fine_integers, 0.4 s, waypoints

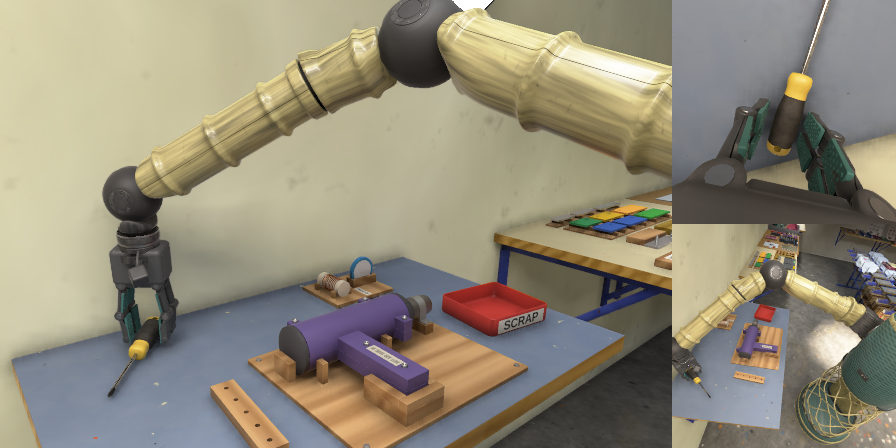R 940 -369 23, 3 -7 -100, 92 40 0, 48. Base. Camera 344 240 411, 38 -89 -25, -92 -39 1
94049,-36860,2310,16850,25678,-670,4771,0,0,0

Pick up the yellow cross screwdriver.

94121,-36893,793,16849,25682,-674,4862,6,0,4
